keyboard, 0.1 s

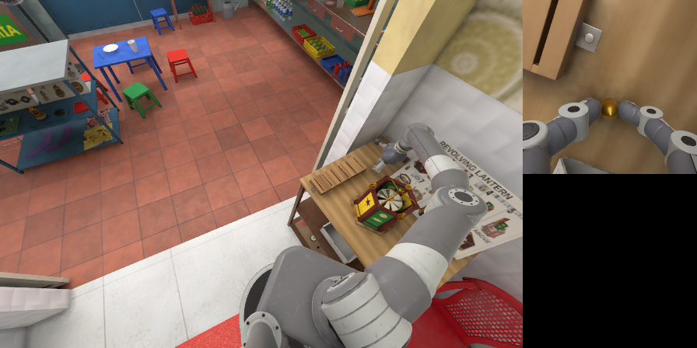R 605 900 590, -7 99 13, 65 -5 76, 16, tips 0 -21 176, 30 124 157, 0 19 178, -30 121 161. Base. Camera 926, 0 86 51, 100 1 0

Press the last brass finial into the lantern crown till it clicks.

> r6 x16 thumb 0 8 -3 index 0 -3 3 middle 0 -9 -5 ring 0 -2 2
